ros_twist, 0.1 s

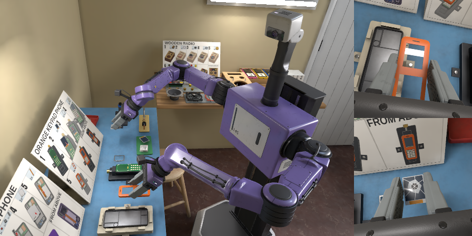R 562 -394 134, 61 -23 -76, -35 -94 0, 33. L 615 -22 107, 63 -27 -73, -39 -92 1, 47. Base. Camera 829 585 848, -43 -71 -56, -87 48 7

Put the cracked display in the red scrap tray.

right_twist: {linear: {x: 0.030, y: -0.229, z: 0.004}, angular: {x: 0.00, y: 0.00, z: 0.00}}
right_gripper: {position: 0.031}
left_twist: {linear: {x: 0.000, y: 0.000, z: 0.000}, angular: {x: 0.00, y: 0.00, z: 0.00}}
left_gripper: {position: 0.038}
cmd_vel: {linear: {x: 0.000, y: 0.000}, angular: {z: 0.00}}
